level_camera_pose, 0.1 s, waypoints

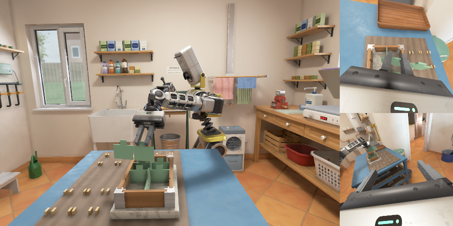R -103 79 1533, -46 17 -87, -88 0 47, 110. L -96 199 597, -19 62 -76, -97 0 24, 23. Base. Camera 403, 0 17 99, 100 2 0
R474520633454517413412500547110 L476550399481562424403500524023 B500500500

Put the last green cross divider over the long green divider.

L481551396488561422401500515000 B500500501
